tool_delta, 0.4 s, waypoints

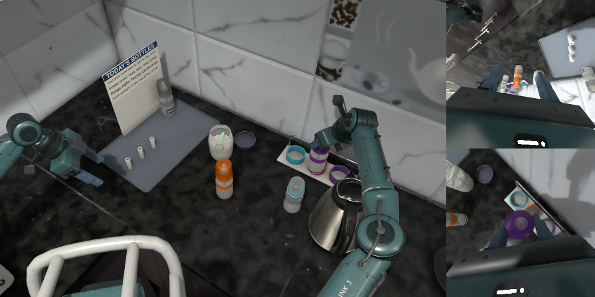R 277 814 701, -20 87 45, 91 0 41, 50. L -343 746 557, 50 86 10, -18 0 98, 66. Base. Camera 998, -2 77 64, 100 2 0

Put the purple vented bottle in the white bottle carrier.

R467568486487500522492 L500500500500500501500 B500500500
